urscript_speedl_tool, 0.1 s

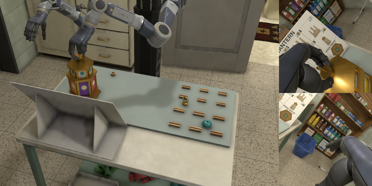R -530 808 1461, -11 90 -41, -23 -43 -87, 96, tips 15 -12 123, 21 106 124, 4 106 125, -13 107 122, -28 104 102. L -265 738 1185, -4 100 -3, 66 5 75, 23, tips 14 -28 124, 24 -66 125, 6 -66 124, -10 -43 56, -22 -42 51. Base. Camera 1813, 0 63 78, 100 -1 0

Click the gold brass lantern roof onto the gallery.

speedl(in_tool([0.000, 0.000, 0.000, 0.00, 0.00, 0.00]), a=5) # right
rq_move(0) # right
set_thumb([0.000, 0.000, 0.000]) # right
set_index([0.000, 0.000, 0.000]) # right
set_middle([0.000, 0.000, 0.000]) # right
set_ring([0.000, 0.000, 0.000]) # right
set_little([0.000, 0.000, 0.000]) # right
speedl(in_tool([0.005, 0.009, -0.033, 0.00, 0.00, 0.00]), a=5) # left
rq_move(232) # left
set_thumb([0.000, 0.000, 0.000]) # left
set_index([0.000, 0.000, 0.000]) # left
set_middle([0.000, 0.000, 0.000]) # left
set_ring([0.000, 0.000, 0.000]) # left
set_little([0.000, 0.000, 0.000]) # left
set_base([0.000, 0.000, 0.00])
